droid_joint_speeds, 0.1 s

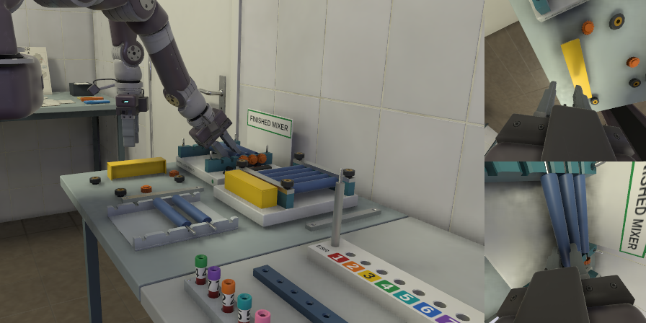R joints -36 83 -1 59 -81 22 20, 622 113 57, 64 0 -77, 77 0 64, 21. L joints 10 43 21 108 -2 8 -38, 398 250 87, 0 0 -100, -50 -86 -1, 36. Torso joints 843. Base. Camera 43 -875 339, 51 82 -25, 85 -52 3

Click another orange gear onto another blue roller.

[0.00, -0.02, 0.01, 0.01, -0.03, -0.01, 0.03, 0.62, 0.00, 0.00, 0.00, 0.00, 0.00, 0.00, 0.00, 0.62, 0.000, 0.000, 0.000, 0.00]
